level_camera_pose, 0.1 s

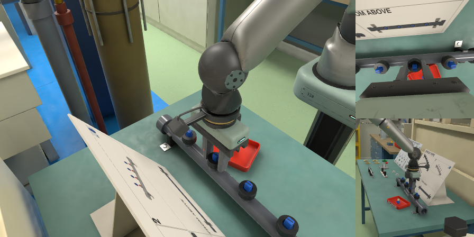R 61 439 344, 0 100 0, -60 0 80, 33. Camera 515, -3 68 73, 100 4 0
R515610336500600500440500580033

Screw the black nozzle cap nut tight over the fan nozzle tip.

R515610336500600500440500580045
